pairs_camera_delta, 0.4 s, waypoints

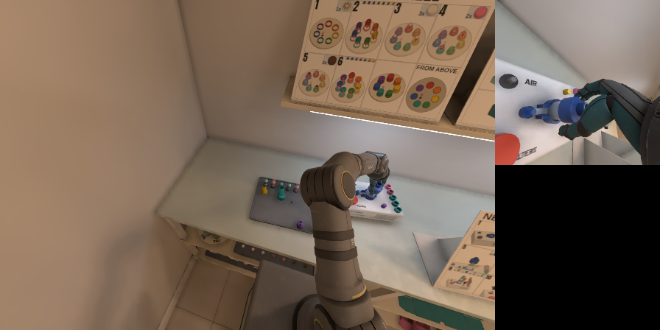R 515 92 728, 21 82 53, 79 -46 40, 55, tips 13 5 104, 20 73 105, 5 73 105. Base. Head 17 49. Camera 734, 0 -66 -75

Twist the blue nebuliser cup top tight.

position x=-1 y=+0 z=+0 rotation rx=+0.4 ry=-24.5 rz=-28.0 grip=-1 thumb thumb_x=+0 thumb_y=+1 thumb_z=+0 middle middle_x=+0 middle_y=+0 middle_z=+0 | base forward=+0 left=+0 turn_left=+0.0
